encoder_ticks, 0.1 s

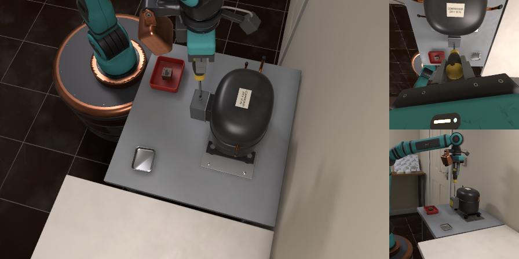R joints 12 3 76 0 102 130, 649 -127 319, -1 -1 -100, 61 -79 0, 31. Camera 876 -419 864, -24 27 -93, 79 61 -3
2185,2077,2912,2044,3206,3531,31

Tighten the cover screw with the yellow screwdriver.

2184,2072,2918,2040,3199,3129,21
